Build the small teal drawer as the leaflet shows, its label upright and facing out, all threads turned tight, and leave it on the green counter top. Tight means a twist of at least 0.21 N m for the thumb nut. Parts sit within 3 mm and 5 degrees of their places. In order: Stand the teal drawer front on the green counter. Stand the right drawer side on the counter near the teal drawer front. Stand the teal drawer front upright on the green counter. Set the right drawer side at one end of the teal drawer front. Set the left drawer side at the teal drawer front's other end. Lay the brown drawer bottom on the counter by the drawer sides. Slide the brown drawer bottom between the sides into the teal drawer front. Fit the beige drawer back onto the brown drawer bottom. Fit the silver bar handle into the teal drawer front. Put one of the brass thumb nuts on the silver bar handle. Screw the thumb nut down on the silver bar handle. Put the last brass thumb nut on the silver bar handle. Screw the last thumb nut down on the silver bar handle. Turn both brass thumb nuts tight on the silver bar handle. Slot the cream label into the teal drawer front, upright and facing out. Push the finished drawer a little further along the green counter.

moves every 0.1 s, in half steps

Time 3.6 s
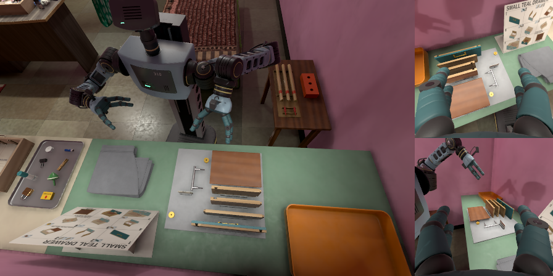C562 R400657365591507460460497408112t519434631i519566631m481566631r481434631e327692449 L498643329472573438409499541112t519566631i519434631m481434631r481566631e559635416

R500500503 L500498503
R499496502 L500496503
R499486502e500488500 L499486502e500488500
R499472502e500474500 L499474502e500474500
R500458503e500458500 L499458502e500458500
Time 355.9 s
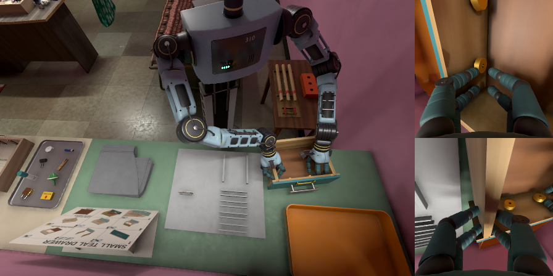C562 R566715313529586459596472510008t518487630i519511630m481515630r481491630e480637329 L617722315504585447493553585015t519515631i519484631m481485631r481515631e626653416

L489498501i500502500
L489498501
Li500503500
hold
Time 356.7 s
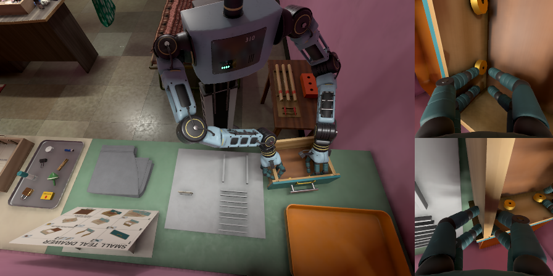C562 R566715313529586459596472510008t518487630i519511630m481515630r481491630e480637329 L616722315504585447493553585014t519515631i519484631m481485631r481515631e626654416

hold
hold
Li500503499
hold
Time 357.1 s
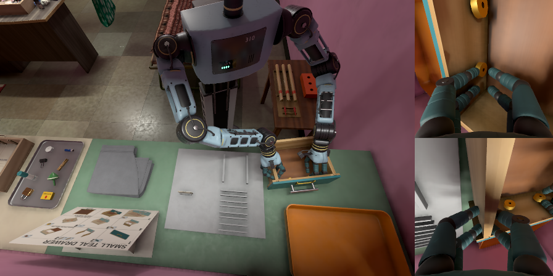C562 R566715313529586459596472510008t518487630i519511630m481515630r481491630e480637329 L615722315504585447493553585014t519515631i519485631m481485631r481515631e625654416

hold
L494502500
L490502499
L489502501
L492502501
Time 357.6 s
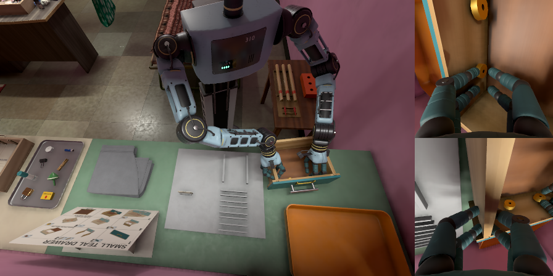C562 R566715313529586459596472510008t518487630i519511630m481515630r481491630e480637329 L614722315504585447493553585014t519515631i519485631m481485631r481515631e625654416

hold
Li500503500
hold
hold
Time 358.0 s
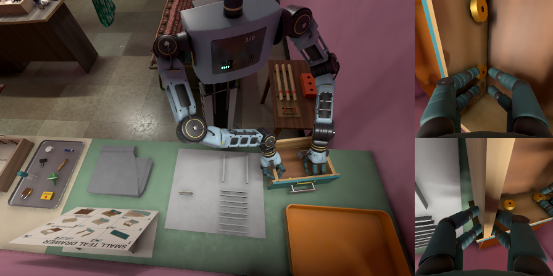C562 R566715313529586459596472510008t518487630i519511630m481515630r481491630e480637329 L614722315504585447493553585014t519515631i519485631m481485631r481515631e625654416

L489506501
L479510500
L469510500i500502499
L463506500
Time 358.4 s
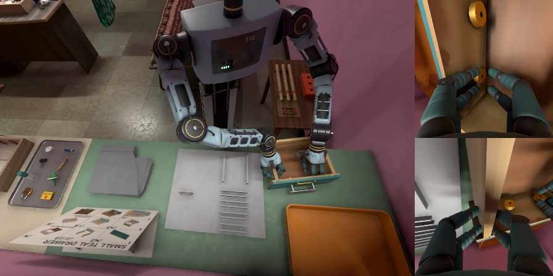C562 R566715313529586459596472510008t518487630i519511630m481515630r481491630e480637329 L612723314504585447493553585014t519515631i519485631m481485631r481515631e624655416

L459498499
L452492499i500499500
L442498498
L443506496
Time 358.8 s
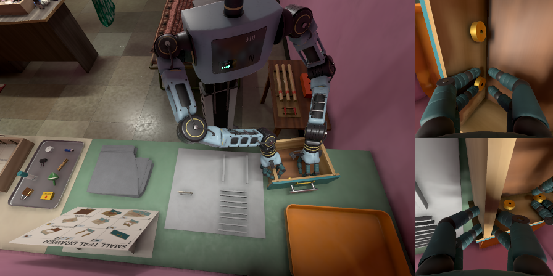C562 R566715313529586458596473510008t518487630i519511630m481515630r481491630e480637329 L605722314505585447493553584012t519515631i519486631m481483631r481515631e621657415

L464486499
L492460501m500502500
L533454504
L567468504
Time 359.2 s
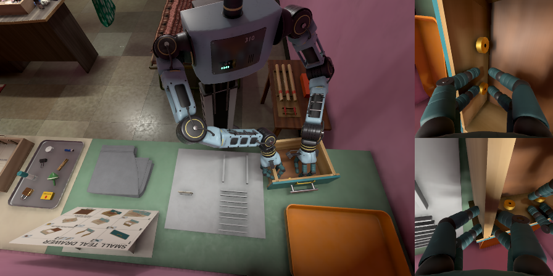C562 R566715313529586459596472510008t518487630i519511630m481515630r481491630e480637329 L602718314504585447493553585013t519515631i519486631m481485631r481515631e622657415

L597490506
L604506506
L579528506
L541544503
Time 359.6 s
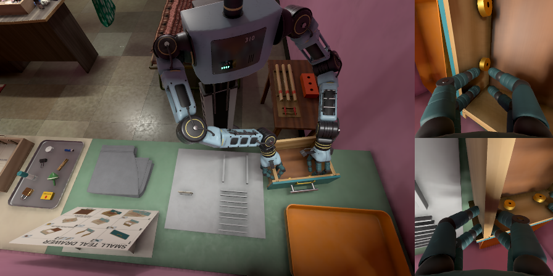C562 R566715313529586459596472510008t518487630i519511630m481515630r481491630e480637329 L618718315504585447494553585013t519515631i519486631m481485631r481515631e627652417

L507538501
L487522500
L474502499
L466496500i500499501
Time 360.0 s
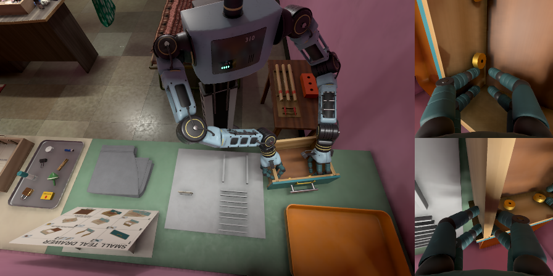C562 R566715313529586459596473510008t518487630i519511630m481515630r481491630e480637329 L619723315505585447493553585014t519515631i519485631m481485631r481515631e625654417

L454500498
L447508498
L450512497
L454508498i500502500
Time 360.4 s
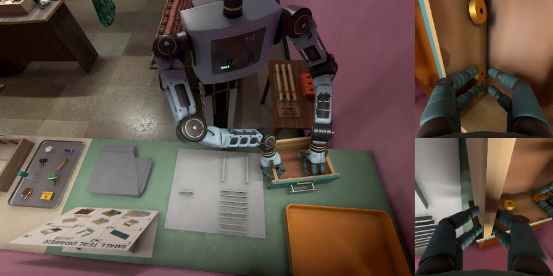C562 R566715312529586459596472510008t518487630i519512630m481515630r481491630e480637330 L612723315504585447493553584016t519515631i519483632m481485631r481515631e623656416

L454500498
L452492499m500499500
L442498498
L440504497m500501500
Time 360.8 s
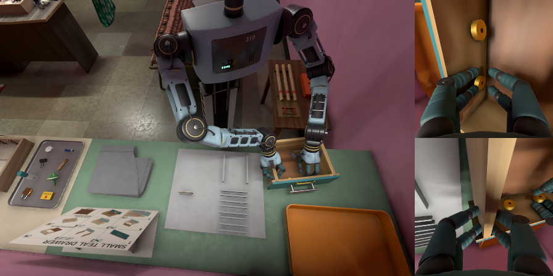C562 R566715313529586458596473510008t518487630i519511630m481515630r481491630e480637329 L605722314505584447493554584014t519515631i519485631m481482631r481515631e621658416

L463486498
L486460501m500503500
L497458503m500501500
hold
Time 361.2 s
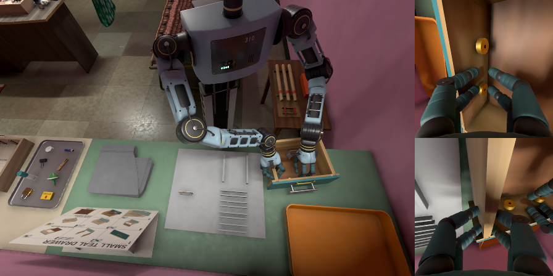C562 R566715312529586459596472510008t518487630i519511630m481515630r481491630e480637329 L601719314504585447494553585014t519515631i519485631m481485631r481515631e620658415

hold
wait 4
L500500500
hold
L501500498
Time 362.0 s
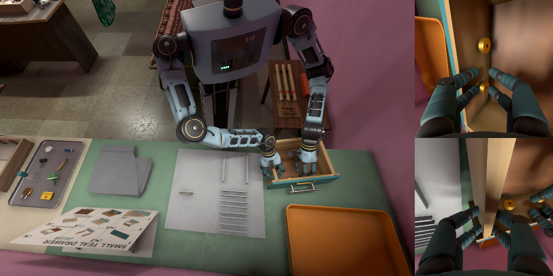C562 R566715312529586459596472510008t518487630i519511630m481515630r481491630e480637329 L601717314504585447494553585014t519515631i519485631m481485631r481515631e621658415

L500500500
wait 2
L533496504e519484503
L569494505
L600498505
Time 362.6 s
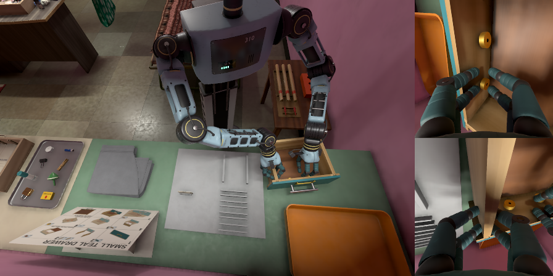C562 R566715312529586459596472510008t518487630i519511630m481515630r481491630e480637329 L605717314504585447494553585014t519515631i519485631m481485631r481515631e623656416

L606508508
L579528506
L541544503
L507538501
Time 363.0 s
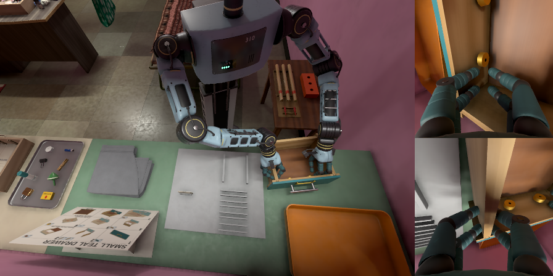C562 R566715312529586459596473510008t518487630i519511630m481515630r481491630e480637329 L620721315504585447494553585014t519515631i519485631m481485631r481515631e626653417

L487522500
L474502499
L469494500
L459498499
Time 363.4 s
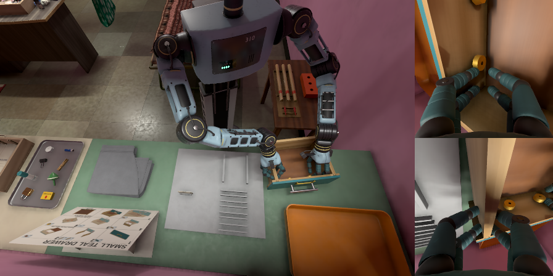C562 R566715312529586459596473510008t518487630i519511630m481515630r481491630e480637329 L618723315504585447493553585014t519515631i519484631m481485631r481515631e625654417

L453506500
L452510499
L452510499
L454502498i500503499
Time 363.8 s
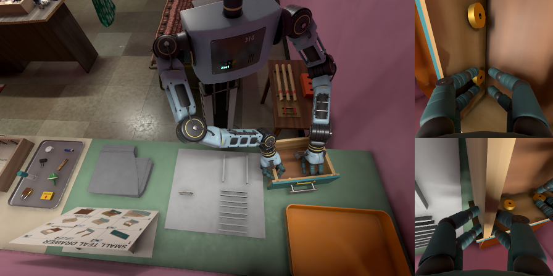C562 R566715312529586459596472510008t518487630i519511630m481515630r481491630e480637329 L610723314504585447493553585015t519515631i519484631m481485631r481515631e622657416

L452494499
L442496498i500501500
L439504498i500499500
L461488496i500499500m500504500
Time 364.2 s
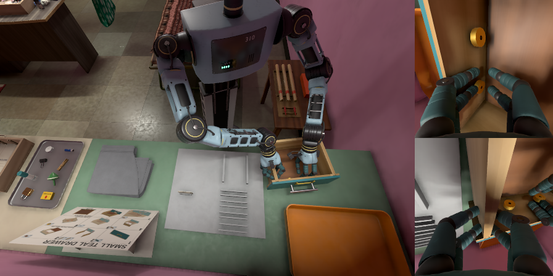C562 R566715312529586459596472510008t518487630i519511630m481515630r481491630e480637329 L603723314505585447493553584013t519515631i519485631m481482631r481515631e620659415

L492462501
L533458504
L562472507m500500499
L557488506m500499500
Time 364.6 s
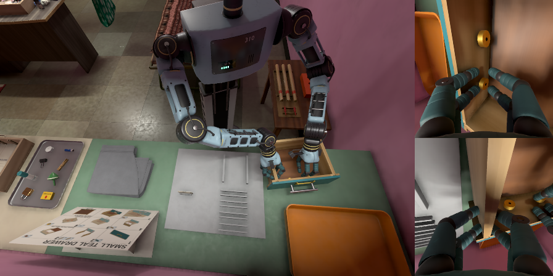C562 R566715312529586459596472510008t518487630i519511630m481515630r481491630e480637329 L604718314504585447494553585014t519515631i519485631m481486631r481515631e622657416

L536494504
hold
hold
hold
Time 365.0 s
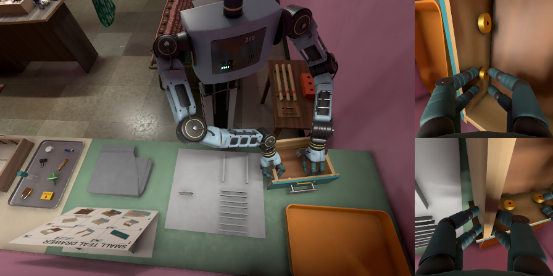C562 R566715312529586459596473510008t518487630i519511630m481515630r481491630e480637329 L610717315504585447494553585014t519515631i519485631m481485631r481515631e624655417

hold
hold
L500504500499500507500
L503508500500500518500
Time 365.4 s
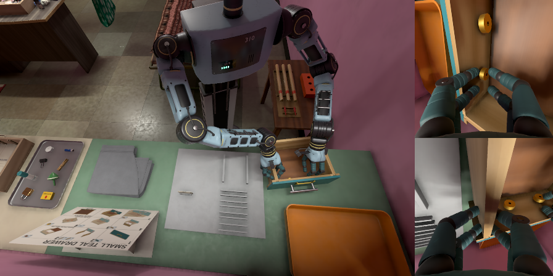C562 R566715312529586459596472510008t518487630i519511630m481515630r481491630e480637329 L610717315503585447493553585014t519515631i519485631m481485631r481515631e624655417

L507514501498500530500
L508514499498500540500
L508514499496500539500
L508510499496500533500
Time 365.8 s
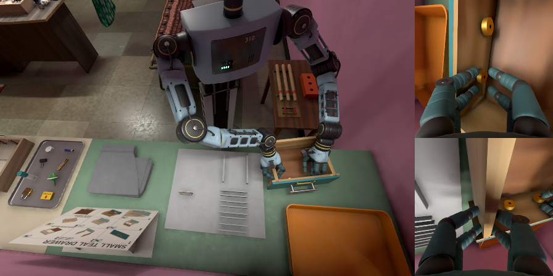C562 R566715312529586459596472510008t518487630i519511630m481515630r481491630e480637329 L611720315487584447483551584014t519515631i519485631m481485631r481515631e626654418

L506506500498500522500
hold
hold
hold
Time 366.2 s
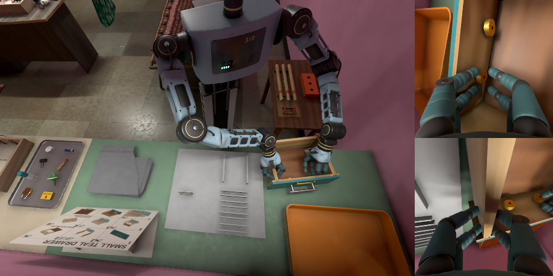C562 R566715312529586459596472510008t518487630i519511630m481515630r481491630e480637329 L612720314479581446478550584014t519515631i519485631m481485631r481515631e626653418

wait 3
L494512500
L490524499
L487536500
L486536501
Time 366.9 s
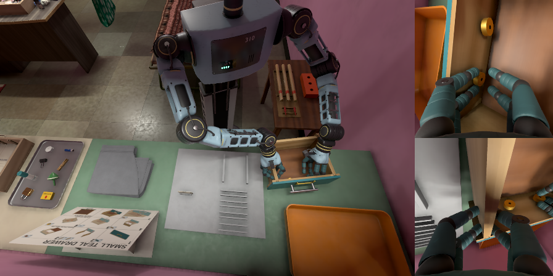C562 R566715312529586459596472510008t518487630i519511630m481515630r481491630e480637329 L611723314479581446478550584014t519515631i519485631m481485631r481515631e625655417

L489528501m500501500
L489516501501500498500
L492510501502500491500i500501500
L492508501501500483500m500503499
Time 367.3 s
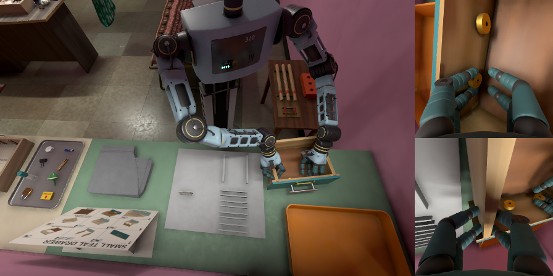C562 R566715313529586458596473510008t518487630i519511630m481515630r481491630e480637329 L611726314480581445478551583015t519515631i519484631m481483631r481515631e623656417

L492508501504502470500i500502500m500504499
L492508501505502460500
L493508502506502450500m500504500
L493508502507500445500i500503501m500505500e477518484
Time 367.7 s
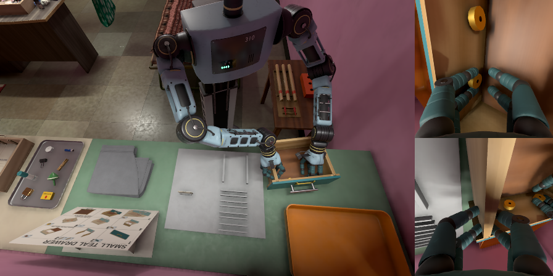C562 R566715312529586458596472510008t518487630i519511630m481515630r481491630e480637329 L611726314497584446490553584015t519515631i519483631m481483631r481515631e622657416

L494508500505500444500
L496508499505500447500i500504500
L497508500504500454500m500506499
L499508502505500465500i500504499
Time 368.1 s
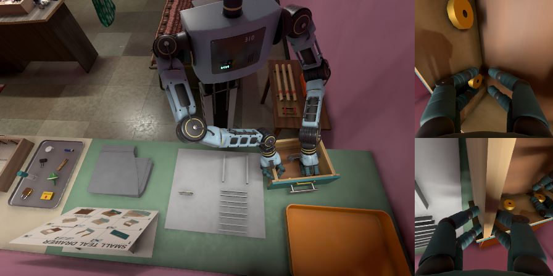C562 R566715313529586459596472510008t518487630i519511630m481515630r481491630e480638330 L611726314520583448504553585015t519515631i519484632m481484632r481515631e618660414

L499508502505500478500
L499506502m500505498
L496496502m500505498
L493484502i500504499
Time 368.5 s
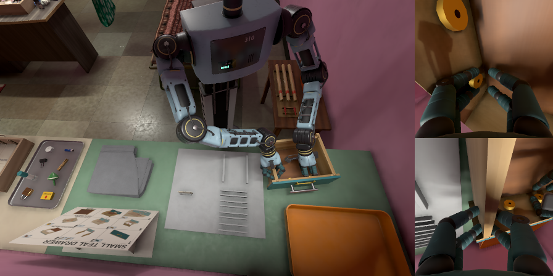C562 R566715313529586459596472510008t518487630i519511630m481515630r481491630e480638330 L611726314530580449510551586014t519515631i519485631m481485631r481515631e616661412

L489472501
L486464501
L487468503
L493482502i500499500m500499500
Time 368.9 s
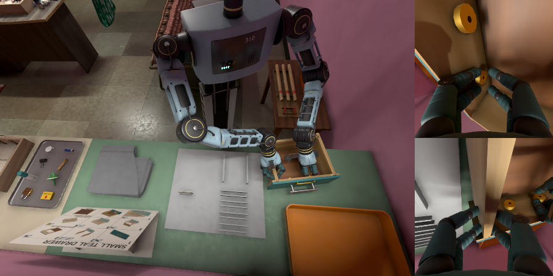C562 R566715312529586459596472510008t518487630i519511630m481515630r481491630e480637329 L609721314530581450510550586011t519515631i519488630m481488630r481515631e617661413

Li500497501m500497501
hold
hold
L502498501498500509500
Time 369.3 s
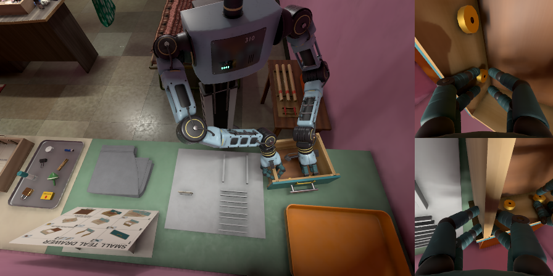C562 R566715312529586459596472510008t518487630i519511630m481515630r481491630e480637329 L609720314530581450510550586013t519515631i519486631m481486631r481515631e617661413

L503500503497500519500m500499500
L506500502497500534500
L509500502497500547500
L513498503496500557500
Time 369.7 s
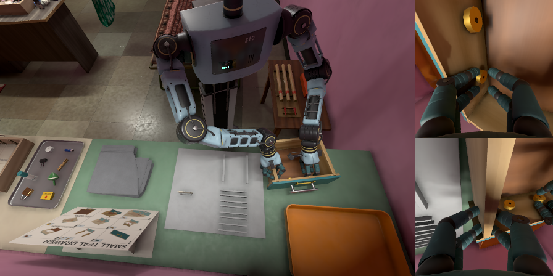C562 R566715312529586459596472510008t518487630i519511630m481515630r481491630e480637329 L609721314517584449502552586013t519515631i519485631m481485631r481515631e620659415

L514498502496500564500
L513498503495500561500
L512498502495500553500
L506508500496498539500
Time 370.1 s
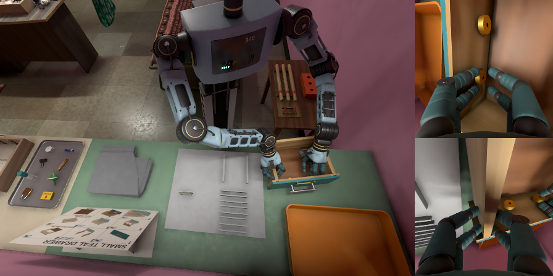C562 R566715312529586459596472510008t518487630i519511630m481515630r481491630e480637329 L611721315491584447486552584013t519515631i519485631m481485631r481515631e625655418

L500520500498498524500
L493532499
L489536501499500504500
L486530501
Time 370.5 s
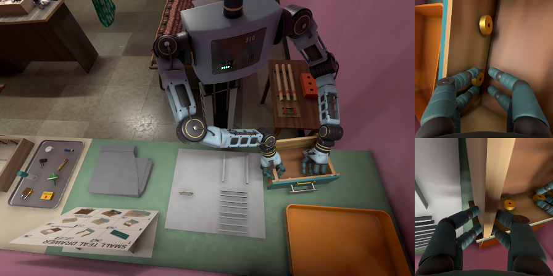C562 R566715313529586459596473510008t518487630i519511630m481515630r481491630e480637329 L611725314480581445478551583014t519515631i519485631m481485631r481515631e624656417

hold
hold
Lm500501501
hold
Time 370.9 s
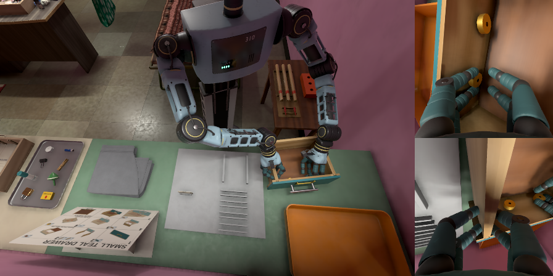C562 R566715313529586458596473510008t518487630i519511630m481515630r481491630e480637329 L611725315480581444477552583015t519515631i519484631m481484631r481515631e623656417

Li500502499m500502501
hold
hold
L490508499502502491500i500503500
L490508499504502483500m500502500
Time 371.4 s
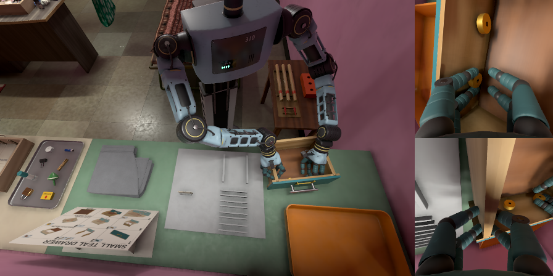C562 R566715313529586458596473510008t518487630i519511630m481515630r481491630e480637329 L611726314480581444477552583015t519515631i519484631m481484631r481515631e623656417

L490510502506502468500
L490510502506502458500i500503500
L490510502507502448500m500502500
L492510501507502445500i500504500
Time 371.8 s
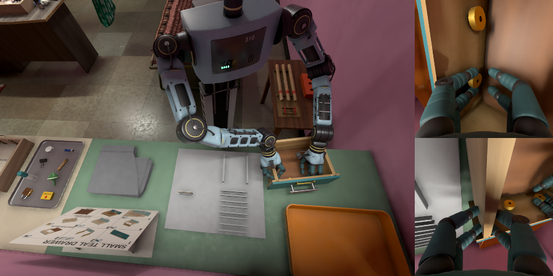C562 R566715313529586459596472510008t518487630i519511630m481515630r481491630e480637329 L611726315498584446489553584015t519515631i519483631m481484631r481515631e621658417

L494510500505502444500m500503500
L494510500505500447500i500505500
L496508499504500454500
L497508500505500465500
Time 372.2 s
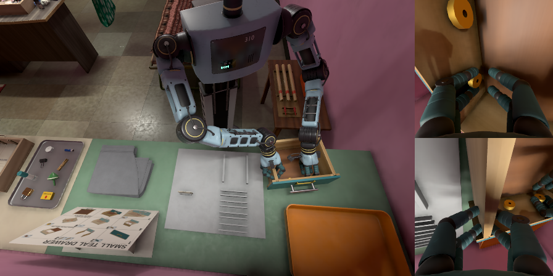C562 R566715313529586459596472510008t518487630i519511630m481515630r481491630e480638330 L611726315523582448505553585015t519515631i519484632m481484632r481515631e617661415

L498508499505500478500i500505499m500504500
L499508502i500505499
L496498502
L493484502
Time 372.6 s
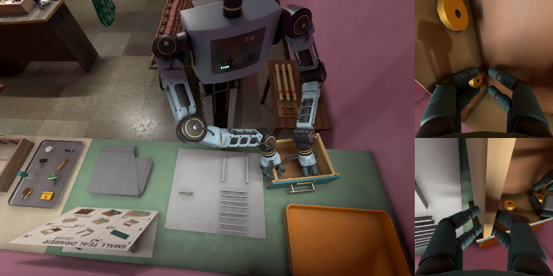C562 R566715313529586459596472510008t518487630i519511630m481515630r481491630e480638330 L611726314530581449509551586014t519515631i519485632m481485632r481515631e615662413

L489472501m500503499e508492496
L486464501m500502499e511492496
L486468501i500503499m500500499
Li500499499m500498499
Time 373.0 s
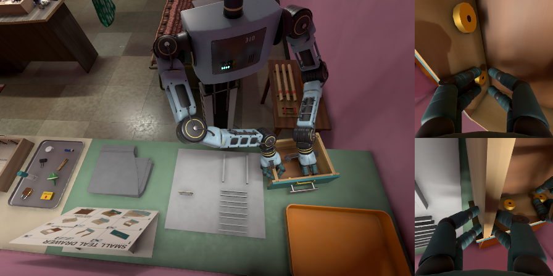C562 R566715313529586459596472510008t518487630i519511630m481515630r481491630e480637329 L609721314530581450509550586010t519515631i519489631m481488631r481515631e616661413

L498492499499500507500i500497500m500498500
L503498500497500519500m500498500
L507498501497500534500i500497501
L510500503497500547500
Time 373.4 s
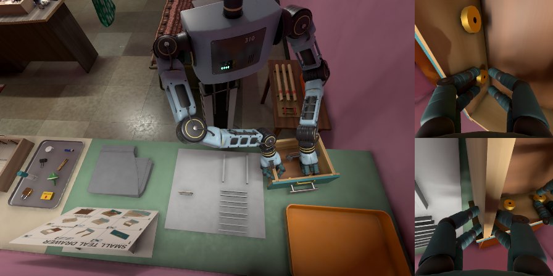C562 R566715313529586459596472510008t518487630i519511630m481515630r481491630e480637329 L609721314523583449505551586013t519515631i519486631m481486631r481515631e618660414

L513500503496500557500
L513500503496500564500
L513498500495500561500
L513498500495500553500
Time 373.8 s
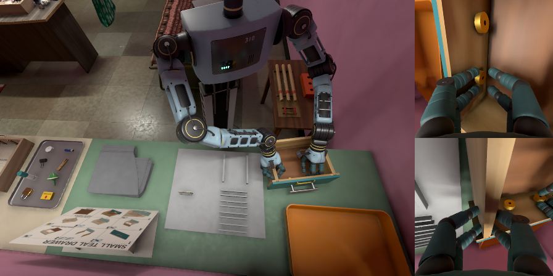C562 R566715313529586459596472510008t518487630i519511630m481515630r481491630e480637329 L610721315495585448488552585014t519515631i519485631m481485631r481515631e623656417

L506506500495500537500
L498518499496500523500
L492532501498500512500
L487538500
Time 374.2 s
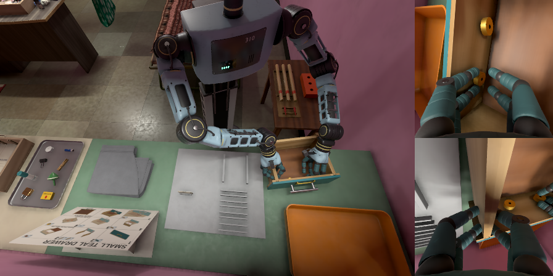C562 R566715313529586459596472510008t518487630i519511630m481515630r481491630e480637329 L611722315481582446479551584014t519515631i519485631m481485631r481515631e624656418

L487530500
L487520500
Lm500500501
Li500501500
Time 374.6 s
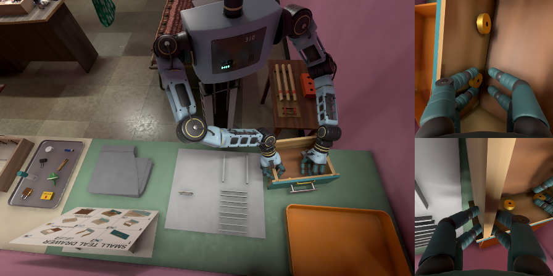C562 R566715313529586458596473510008t518487630i519511630m481515630r481491630e480637329 L611726314480581444478551583015t519515631i519484631m481484631r481515631e623657417

Li500502500
Lm500501501
Lm500502501
Li500503499
Lm500502500
Li500504499
L492508501503502497500i500504500
L492508501503502490500
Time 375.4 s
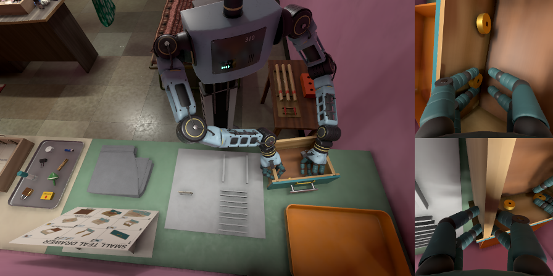C562 R566715313529586458596473510008t518487630i519511630m481515630r481491630e480638329 L611726314481581444478552583015t519515631i519484631m481485631r481515631e623657417

L492510501504502483500
L492510501505502475500i500504500
L492510501505500473500m500502500
L492510501505500473500
